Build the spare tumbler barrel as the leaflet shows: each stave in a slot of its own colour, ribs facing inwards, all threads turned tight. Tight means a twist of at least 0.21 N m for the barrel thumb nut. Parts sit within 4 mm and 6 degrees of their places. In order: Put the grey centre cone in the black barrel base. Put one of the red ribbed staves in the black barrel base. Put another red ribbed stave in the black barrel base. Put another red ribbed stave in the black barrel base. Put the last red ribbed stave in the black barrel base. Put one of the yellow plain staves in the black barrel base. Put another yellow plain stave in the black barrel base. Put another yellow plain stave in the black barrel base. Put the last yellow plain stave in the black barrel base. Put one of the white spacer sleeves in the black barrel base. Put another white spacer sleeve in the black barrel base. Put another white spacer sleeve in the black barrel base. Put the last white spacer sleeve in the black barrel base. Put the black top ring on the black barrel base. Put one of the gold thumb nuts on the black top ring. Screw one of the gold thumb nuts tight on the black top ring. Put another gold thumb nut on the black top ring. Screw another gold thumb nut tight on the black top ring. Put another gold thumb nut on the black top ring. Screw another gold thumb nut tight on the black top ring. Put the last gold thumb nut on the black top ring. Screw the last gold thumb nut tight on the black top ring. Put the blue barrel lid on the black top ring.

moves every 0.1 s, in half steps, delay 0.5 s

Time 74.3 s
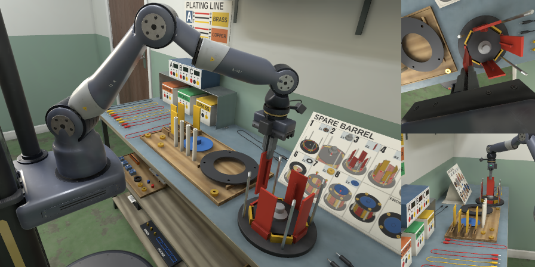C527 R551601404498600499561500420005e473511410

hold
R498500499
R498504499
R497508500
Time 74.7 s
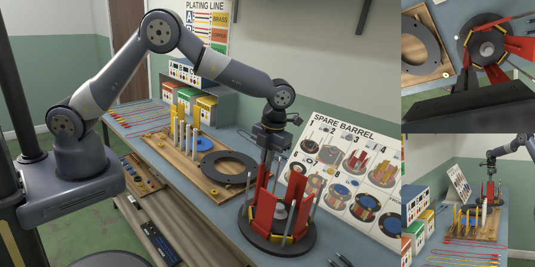C527 R551609404499600499561500420005e476514410

R499510502
R499510502
R498508499
R498508499
R498508499
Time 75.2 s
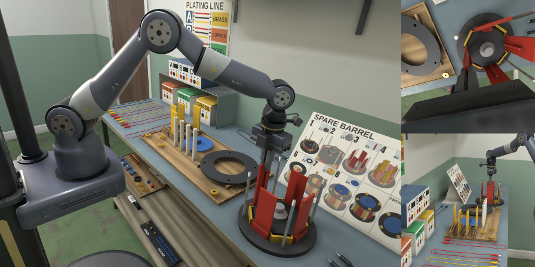C527 R551609404499600499561500420005e476514410

R497508500
R497508500
R498508499
R498508499
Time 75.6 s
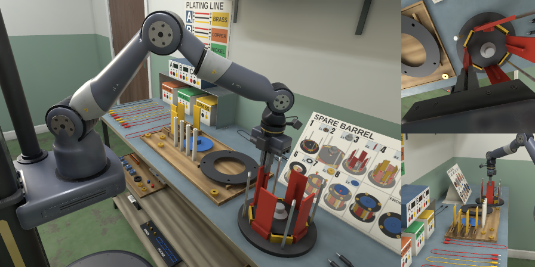C527 R551611404499600499561500420005e477515410

R498508499
R499508502
R499506502
R498498499
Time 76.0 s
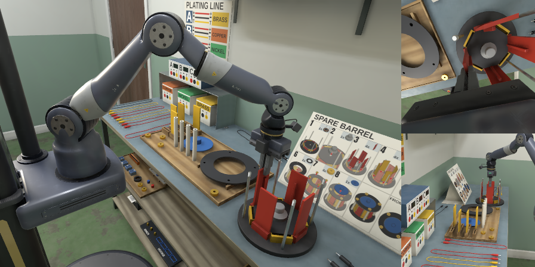C527 R551614404499600499561500420005e477515410

R498498499
hold
hold
hold
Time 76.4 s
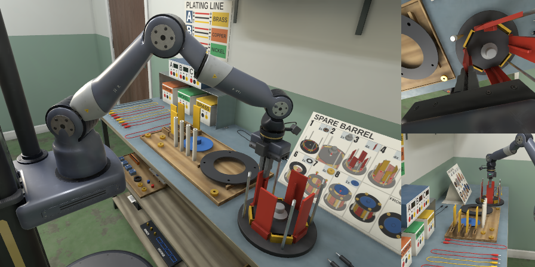C527 R551616404499600499561500420005e478516410

hold
R497498500500500500510
R499498502500500500508
hold
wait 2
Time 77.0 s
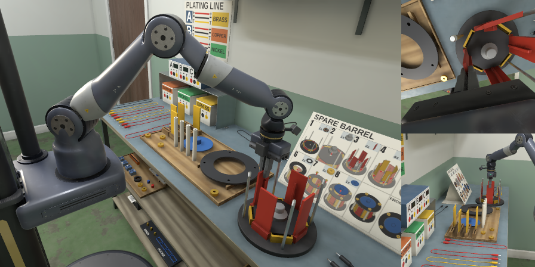C527 R551616404499600499561500420005e478516410

hold
hold
R498478499
R497456500
R495430504500498500500
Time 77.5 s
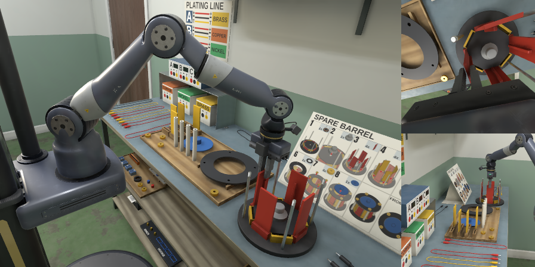C527 R551616404498600499561500420013e478516410

R490420510500496500500
R480434532500490500500
R468462556500482500500
R451486583500474500500
R440498602500468500503
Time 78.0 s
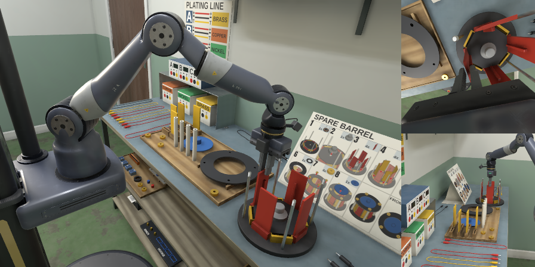C527 R551611404499600499561500420013e477514410

R435504611500466500500
R435504611502464501500
R433504612502464501500
R433506612502464501500
